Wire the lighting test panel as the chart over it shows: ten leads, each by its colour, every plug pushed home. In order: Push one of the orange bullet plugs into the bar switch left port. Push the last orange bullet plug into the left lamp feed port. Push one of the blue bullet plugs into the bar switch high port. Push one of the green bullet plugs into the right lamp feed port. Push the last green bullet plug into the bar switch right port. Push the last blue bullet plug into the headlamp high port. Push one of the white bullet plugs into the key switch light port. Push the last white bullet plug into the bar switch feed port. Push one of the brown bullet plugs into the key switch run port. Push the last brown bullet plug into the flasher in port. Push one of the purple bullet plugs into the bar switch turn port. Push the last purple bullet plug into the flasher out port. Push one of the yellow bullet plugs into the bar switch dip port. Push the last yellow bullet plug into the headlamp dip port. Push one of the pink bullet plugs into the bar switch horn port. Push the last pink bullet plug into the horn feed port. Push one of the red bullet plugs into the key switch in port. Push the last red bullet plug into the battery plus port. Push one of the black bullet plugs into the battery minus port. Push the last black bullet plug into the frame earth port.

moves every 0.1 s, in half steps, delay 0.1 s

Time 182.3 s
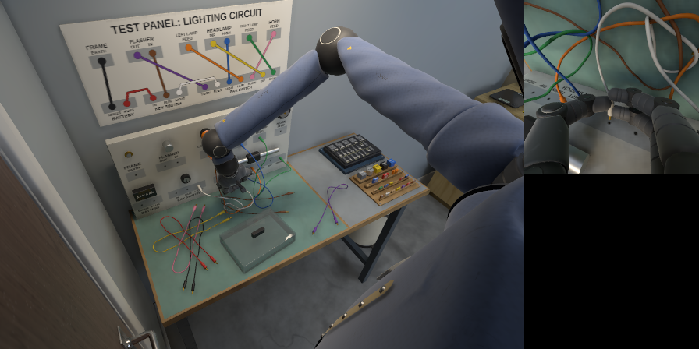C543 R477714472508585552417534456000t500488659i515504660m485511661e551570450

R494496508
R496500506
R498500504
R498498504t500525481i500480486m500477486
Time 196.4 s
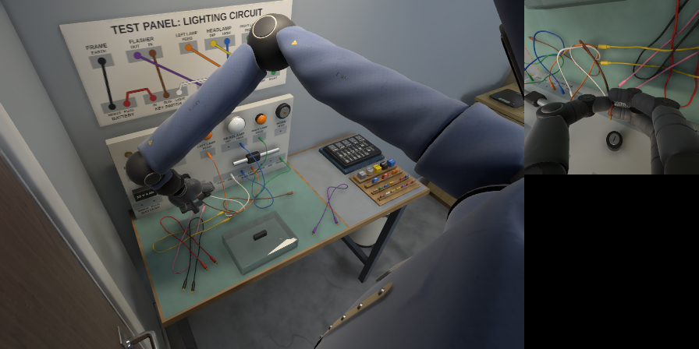C543 R446699435517583554419542460000t500489659i515504660m485511660e507557424

R465550553
R477550543502498504500
R487544528
R494532516
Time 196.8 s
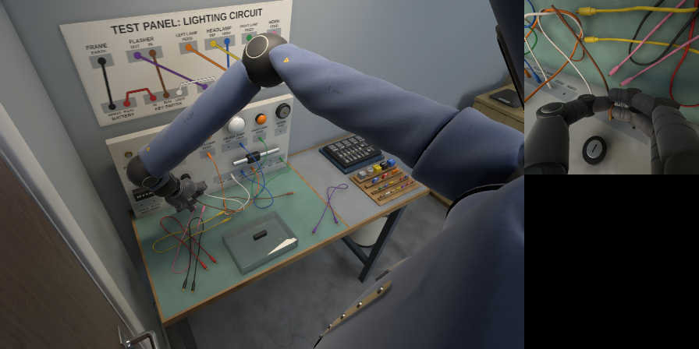C543 R438711447514582556420543457000t500489659i515504660m485511660e504568422

R496520508e492520498
R498508504t500524482i500480486m500479487
Rt500521485i500483488m500481489
R500498498500500500500t500518487i500485490m500483491
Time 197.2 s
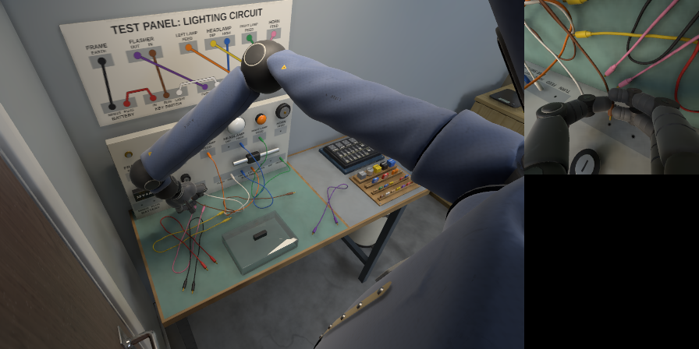C543 R438714448513582556420542457000t500489659i515504661m485511660e503570421

hold
hold
hold
hold
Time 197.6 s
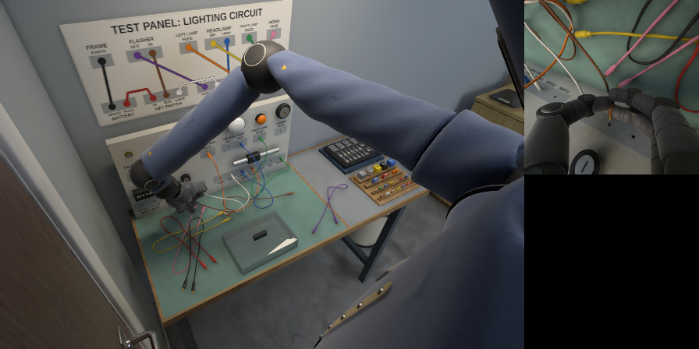C543 R438714448514582556420542457000t500488659i515504661m485511660e503570421

R496492504
R490488510
R492490510
R494498506
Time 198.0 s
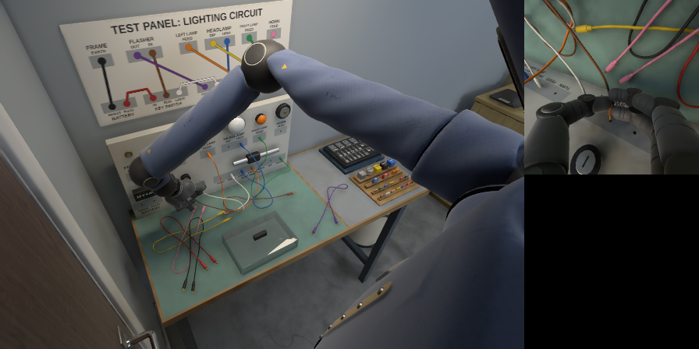C543 R436713450514582556420542457000t500488659i515504661m485511660e503570421

R496500506
R498500504
R498498504
R496498504
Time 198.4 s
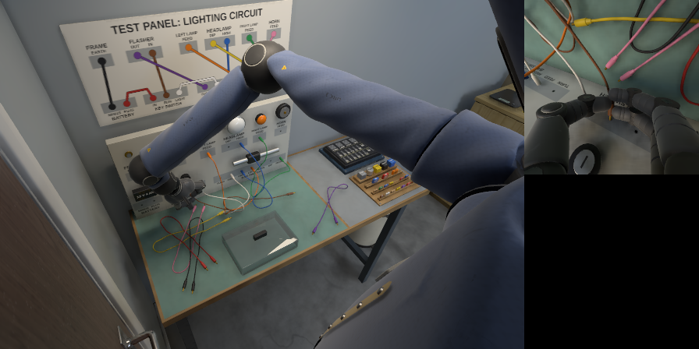C543 R436714452514582556420542457000t500488659i515505661m485511660e503570421

Rt500520486i500483489m500482490
Rt500522484i500481487m500481488
Rt500524482i500480485m500479487
Rt500525480i500479484m500478486
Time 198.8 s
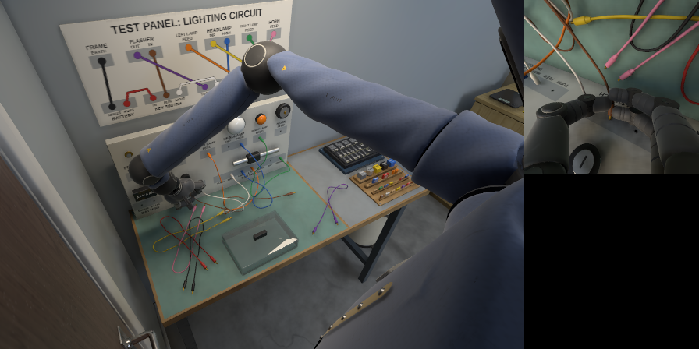C543 R435714452513582556420542457000t500488659i515504661m485511660e503571421

hold
R498494500504500502500
R496490498506500504500
R494484498510500506500
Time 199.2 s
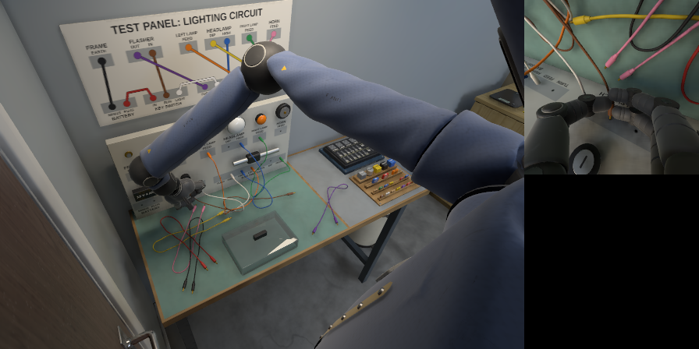C543 R435714452512581557420542458000t500489659i515504661m485511661e503571421

R492480496512500506500
R488476496514500506500
R484474498514504508500t500526480i500478485m500476484
R482476506510506506500
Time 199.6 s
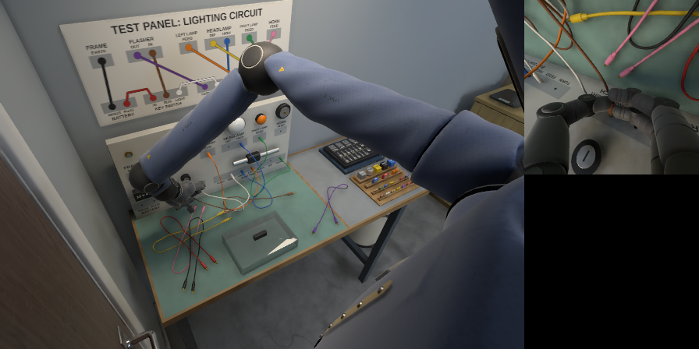C543 R435712451510577563418542462000t500488660i515503660m485512662e501570420

R482486512506506502500
R482494518506506502500t500528477m500476483
R482498518504506502500t500528477i500480486m500488492
hold
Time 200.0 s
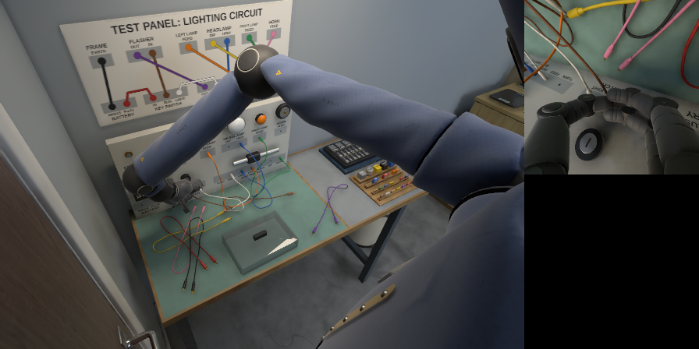C543 R433710452512574566415542468000t500488661i515502659m485499655e499571417

R484496518502500502500
R484498518502500502500
hold
R484496516
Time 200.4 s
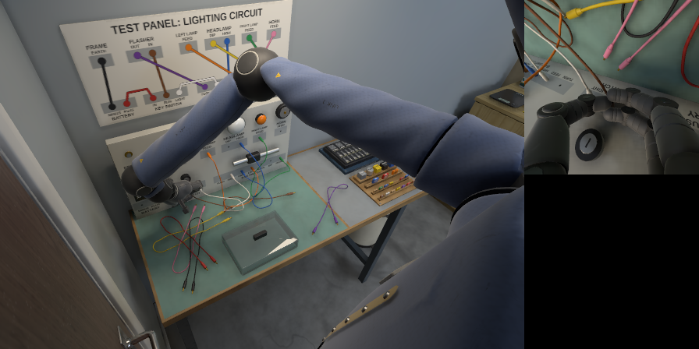C543 R433710452513574567415542469000t500488661i515502659m485498655e498573416

R492496508
R498498500t500528478i500481487m500490493e500496500
R500498498t500520484i500488492m500496497e496496498
Rt500505494i500503498m500509502
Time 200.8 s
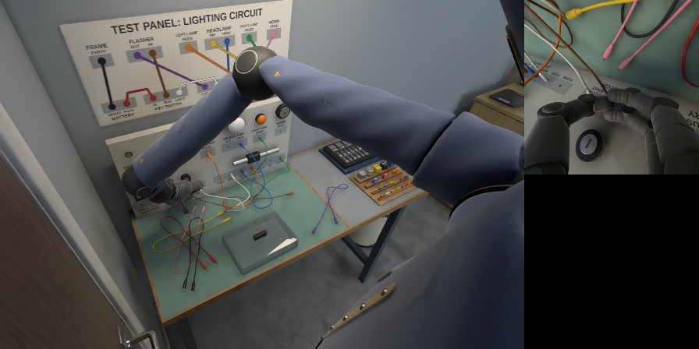C543 R433710452512573567415542470000t500488661i515502659m485499656e498572416

Rt500494498i500514501m500518505
Rt500492498i500515501m500517504
Rt500492499i500514502
Rt500496500i500506501m500505501
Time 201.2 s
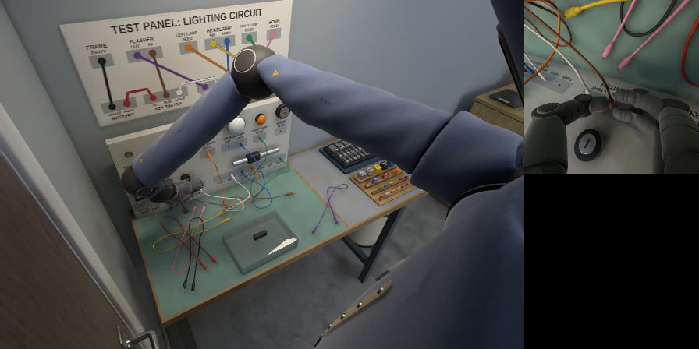C543 R433710452512573567415542469010t500482658i515515660m485515660e497571416

Rt500499500i500501500
Rt500501500
R500492492
R500486484i500499500
